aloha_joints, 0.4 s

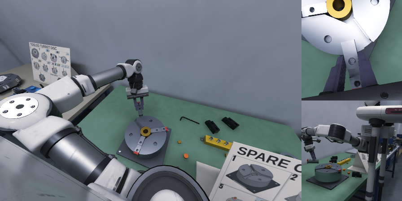R joints -89 110 90 107 57 95 -52, 582 224 188, -24 -16 -96, -57 82 0, 22. Torso joints 669. Base. Camera 247 29 615, 67 25 -70, 35 -94 0
[-1.551, 1.923, 1.563, 1.871, 1.001, 1.655, -0.916, 0.20, 0.669, 0.000, 0.000, 0.000]

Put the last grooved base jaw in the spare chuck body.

[-1.673, 1.901, 1.591, 1.788, 0.981, 1.603, -1.137, 0.00, 0.669, 0.000, 0.000, 0.000]
